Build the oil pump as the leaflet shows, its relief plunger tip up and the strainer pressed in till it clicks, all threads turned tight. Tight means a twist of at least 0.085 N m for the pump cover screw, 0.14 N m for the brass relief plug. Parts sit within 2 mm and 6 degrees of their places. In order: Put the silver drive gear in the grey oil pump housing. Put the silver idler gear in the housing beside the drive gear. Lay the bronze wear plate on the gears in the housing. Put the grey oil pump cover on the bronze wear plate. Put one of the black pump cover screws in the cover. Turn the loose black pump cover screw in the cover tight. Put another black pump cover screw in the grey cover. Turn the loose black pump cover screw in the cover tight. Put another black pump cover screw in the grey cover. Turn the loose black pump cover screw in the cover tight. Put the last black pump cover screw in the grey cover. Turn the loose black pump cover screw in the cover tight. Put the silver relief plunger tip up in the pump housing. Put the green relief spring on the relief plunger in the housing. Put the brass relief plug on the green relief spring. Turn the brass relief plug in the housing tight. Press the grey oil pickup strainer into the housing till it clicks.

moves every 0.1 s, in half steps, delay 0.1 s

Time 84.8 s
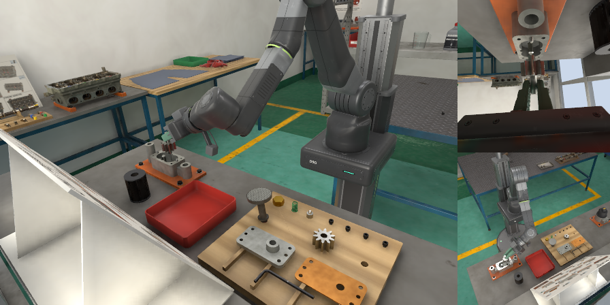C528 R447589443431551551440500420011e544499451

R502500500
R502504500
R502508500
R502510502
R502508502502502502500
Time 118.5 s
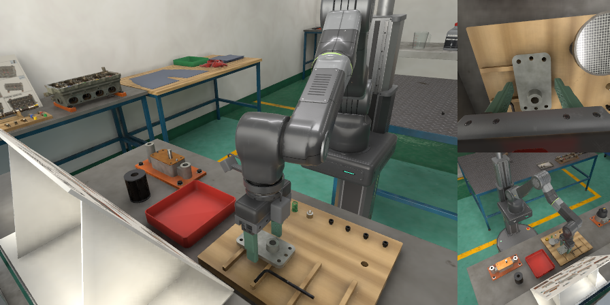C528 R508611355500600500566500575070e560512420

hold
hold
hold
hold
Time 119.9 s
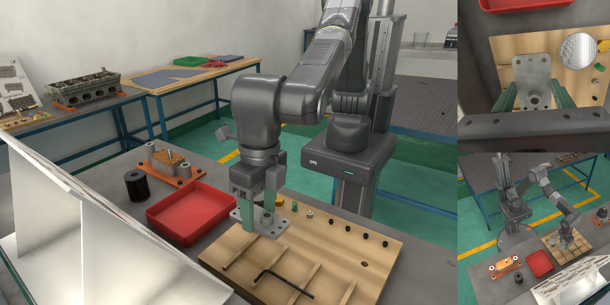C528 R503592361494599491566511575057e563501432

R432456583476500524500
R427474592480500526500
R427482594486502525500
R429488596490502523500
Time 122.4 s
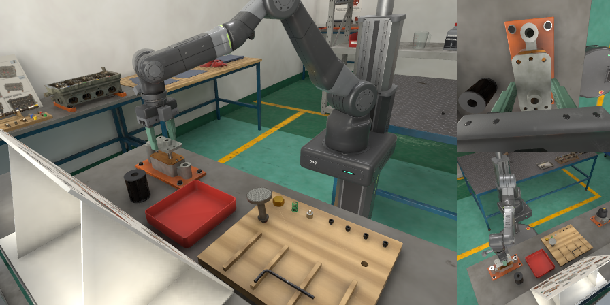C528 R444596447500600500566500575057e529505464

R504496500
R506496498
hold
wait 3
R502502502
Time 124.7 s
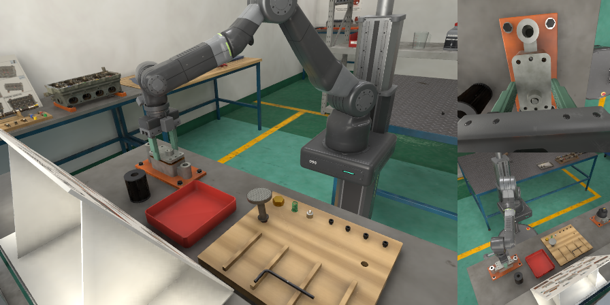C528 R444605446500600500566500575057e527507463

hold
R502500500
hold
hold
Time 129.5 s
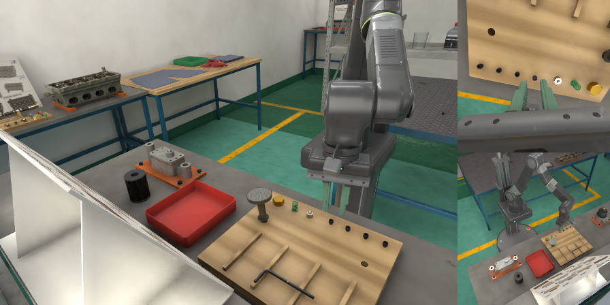C528 R546605371500600500408500539021e581492437

R498500504
hold
R500498502
hold
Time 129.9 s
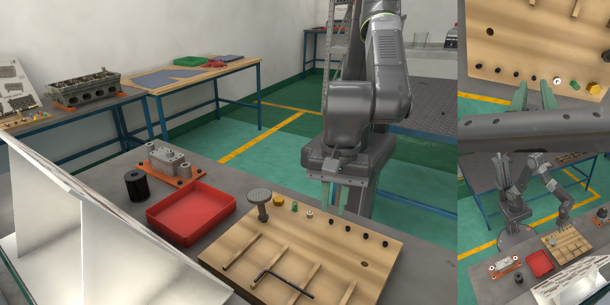C528 R545606371500600500408500539021e581492437

R500506502
R500522504
R500528504500502500500
R500522502
R500514502
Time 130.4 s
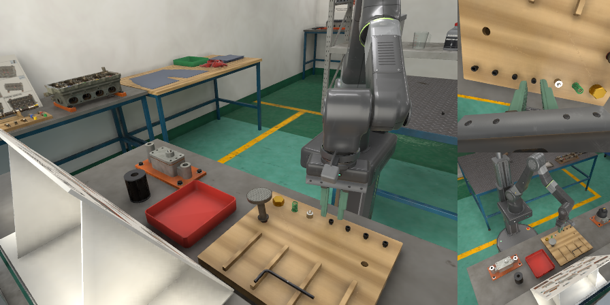C528 R545610371500600500408500540021e581494434

R500510502
R500508502
R500506502
hold
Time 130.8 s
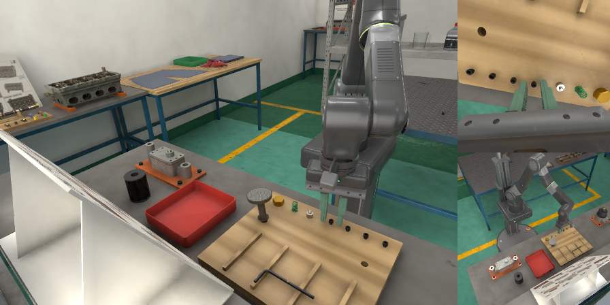C528 R545612371500600500408500540021e580495433

hold
R500498502500500500478
hold
hold
hold
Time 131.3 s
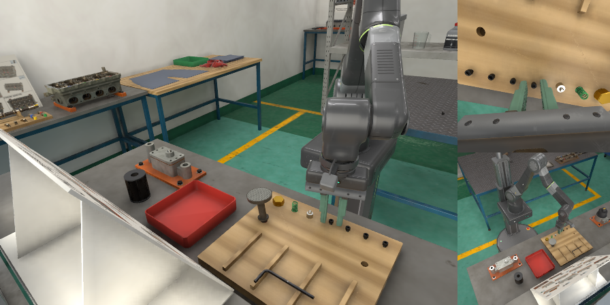C528 R545613371500600500408500540009e580495433

hold
hold
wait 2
R500482504
R500464504
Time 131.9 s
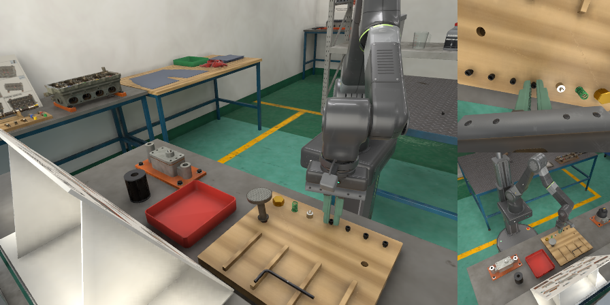C528 R545612371500600501408500540009e580494434

R498446502498498500500
R492436505496496500500
R469424514490488505500
R442418526483476511500
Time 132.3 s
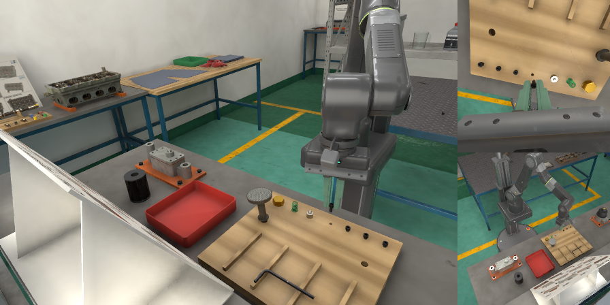C528 R542598373498600497407500536009e582489442

R419432540479466518500
R401456550480460522500
R394474556484456525500
R394482560488456529500
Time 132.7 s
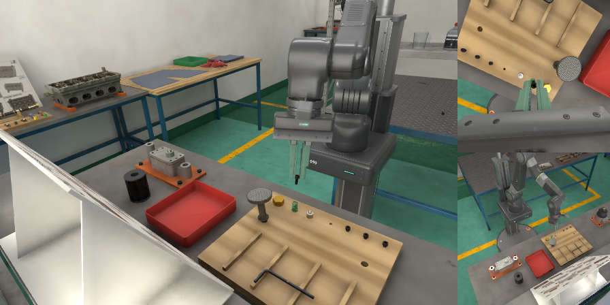C528 R522587382487597480401489508009e579483456

R397486564494458531500
R399490566498460530500
R399492570504462528500
R401494574510462525500
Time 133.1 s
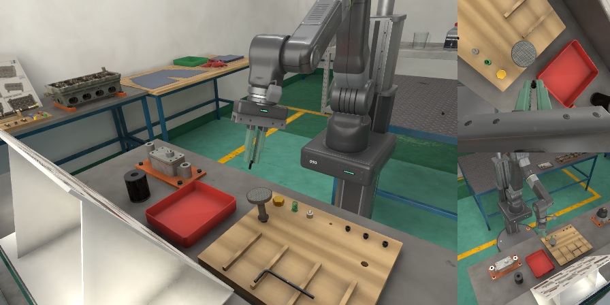C528 R502585395476593472406470482009e576482462

R403498575516462523500
R406500577520462521500
R408500579521460518500
R410502583525460514500
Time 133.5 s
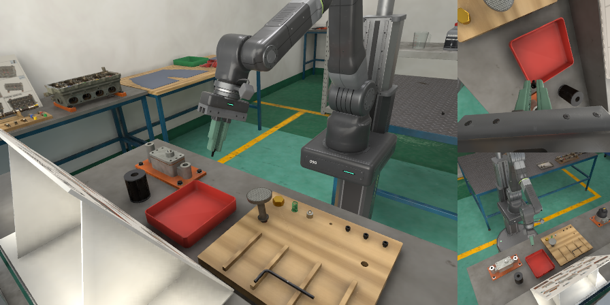C528 R478584413468592476425460448009e567484466

R412504585527460508500
R416504587528460502500
R418506588530458496500
R423508590529456490500
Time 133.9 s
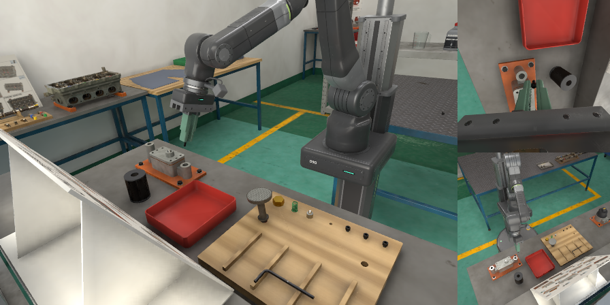C528 R461585430471594484443470423009e558487466

R425512590527454482500
R429514590524454478500
R440520579518458477500
R455524564512466477500
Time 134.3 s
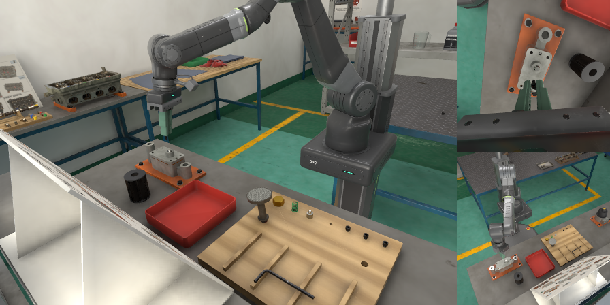C528 R443589451491600497474495403009e534499468

R473528542509476483500
R488530523505486492500
R499526508
R502520504
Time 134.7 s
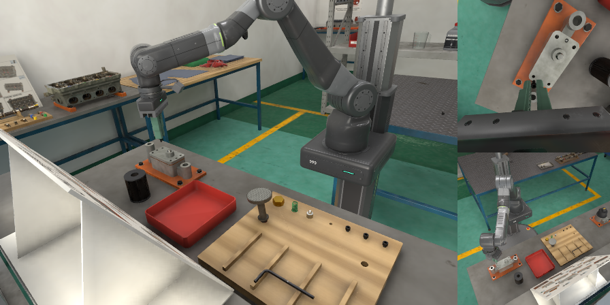C528 R439596458500600501486501401009e526506468

R502510502500500500500
hold
hold
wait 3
R506498498
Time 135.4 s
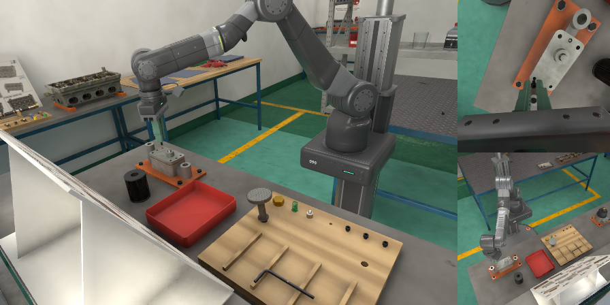C528 R439597458500600501486501401009e525507468

hold
hold
hold
R502500500
R502504500
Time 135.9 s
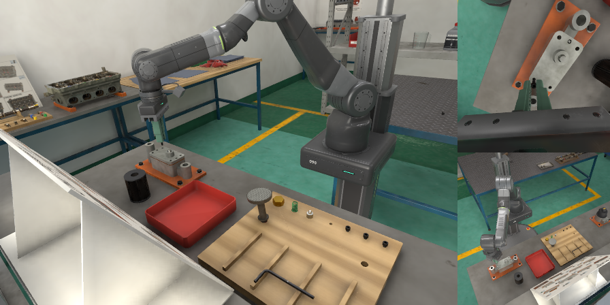C528 R439598457500600501486501401009e525507468

R502506500498500500500
R502506500
R502506502
R502508500
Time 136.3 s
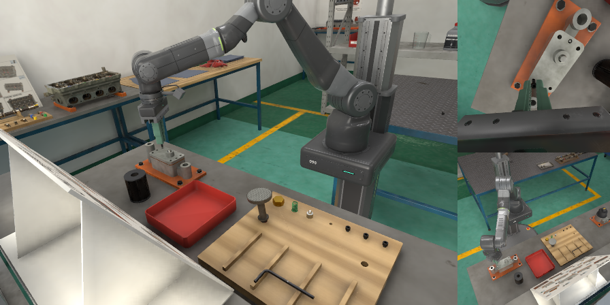C528 R439599457500600500486500401009e525507468

R502508500
R502508500
R504508502
R504508502
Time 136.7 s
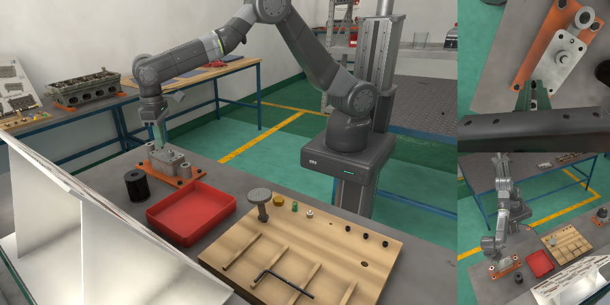C528 R439602457500600500486500401009e524508468

R502506500
R502506500
hold
hold
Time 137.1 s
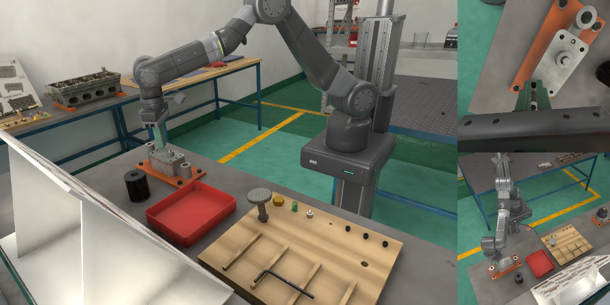C528 R439602457500600500486500401008e524508468

R502506502500548500500
R502506502500596500500
R502506502502612500500
R504506502502614500500
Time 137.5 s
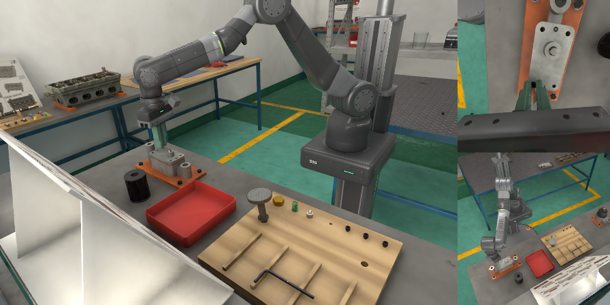C528 R439602457500600500436499423008e524508468

R504506500500616500500
R502506500500616500500
R502506500500614498500
R502506500500614498500
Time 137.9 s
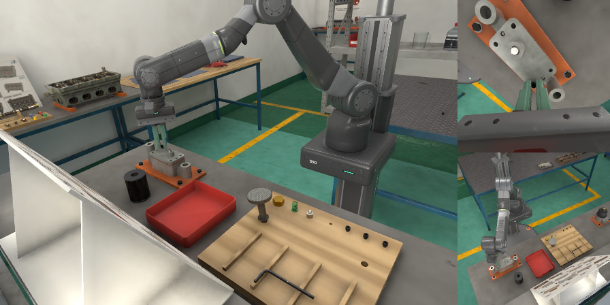C528 R439602457500600500400500499008e524508468

R502506500502616500500
R502506500502616500500
R502506500500614500500
R502506502500614500500
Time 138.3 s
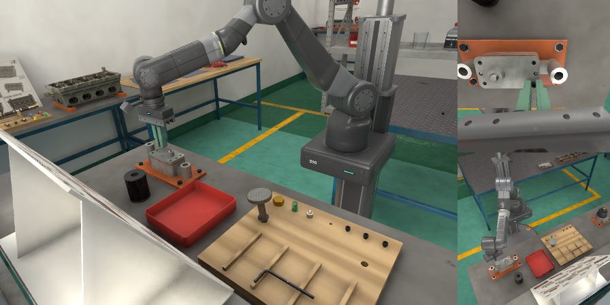C528 R439602457500600500434500575008e524508468

R502506502500616500500
R502506502500616500500
R502506502502616500500
R502506502502616500500
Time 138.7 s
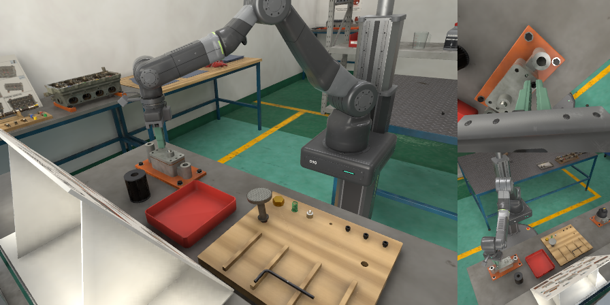C528 R439602457500600500515500599008e524509468

R502506502502614500500
R502506502500614500500
R502506502500616500500
R502506502502616500500
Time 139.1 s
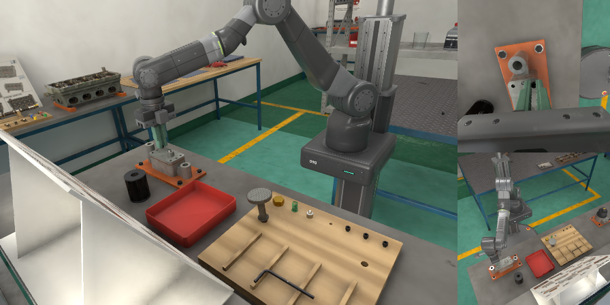C528 R439602457500600500585500553008e524509468

R502506502502616500500
R502506502502616500500
R502506502502616500500
R502506502502614500500
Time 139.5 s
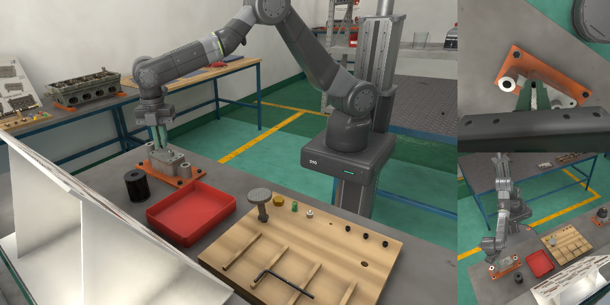C528 R439602457501600500595499470008e523509468

R502506502502614500500
R502506502502608500510
R504506502500568500505
R504506502500524500500
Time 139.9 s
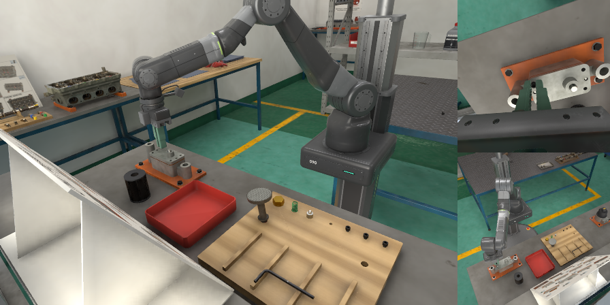C528 R439603457500600499552499415008e524509468

hold
R502504502502492500500
R502498500500450502500
R504496500498406502500
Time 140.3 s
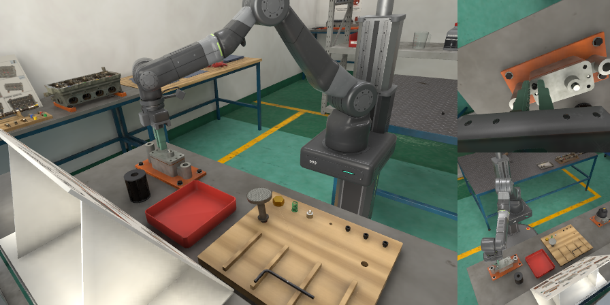C528 R439604457500600500564500423013e523509468

R504496500500386500500
R502498500500382500500
R502498500498382500500
R502498502498382500500
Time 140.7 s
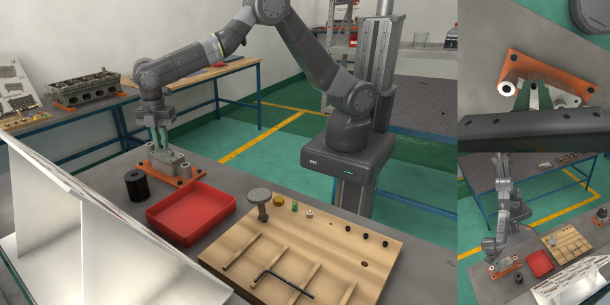C528 R439604457500600500600500500013e524509468

R502498500500382500500
R502498500500382500500
R502498500500382500500
R504498502500382500500
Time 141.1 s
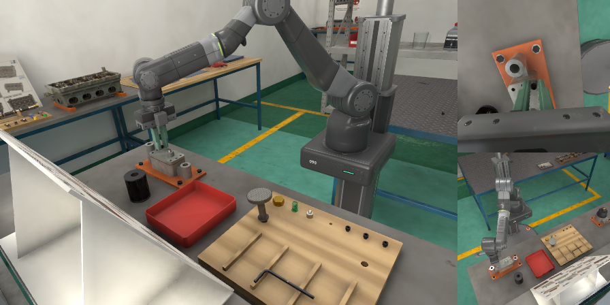C528 R439604457500600500562500578013e524509468

R504498500498382500500
R502498500498382500500
R502498500500382500500
R502498500500382500500
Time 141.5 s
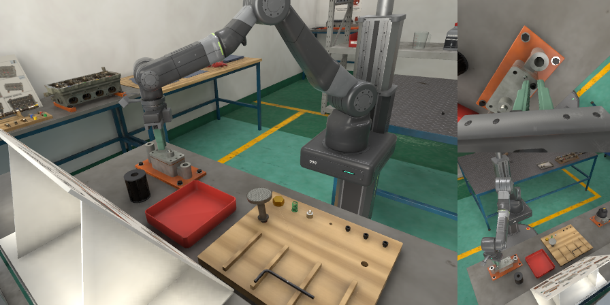C528 R439604458500600500489500599013e524509468

R502498500500382500500
R502498500500382500500
R504498500500382500500
R504498500498382500500
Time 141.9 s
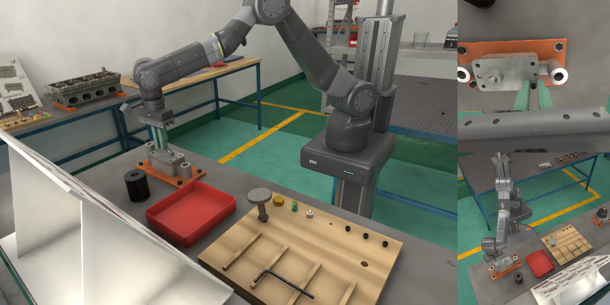C528 R439604457500600500410500544013e524509468

R502498500498382500500
R502498502500382500500
R502498502500382500500
R504498500498382500500
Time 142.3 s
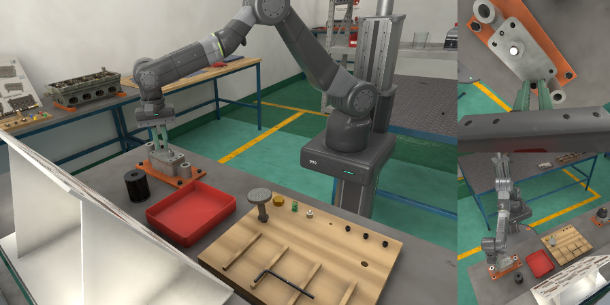C528 R439604457500600500410500457013e523509468

R504498500498382500500
R502498500500382500500
R502498500500382502500
R504498500498390500487
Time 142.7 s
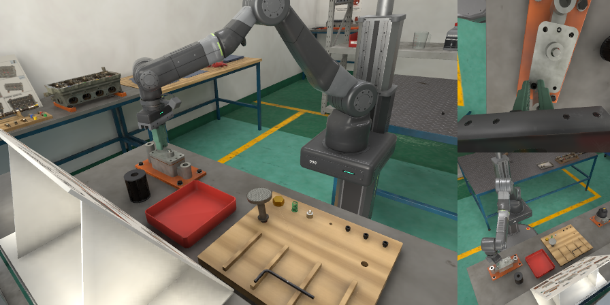C528 R439604457500600500477500403013e523509468

R504498502498432500500
R502498502500476500500
hold
hold
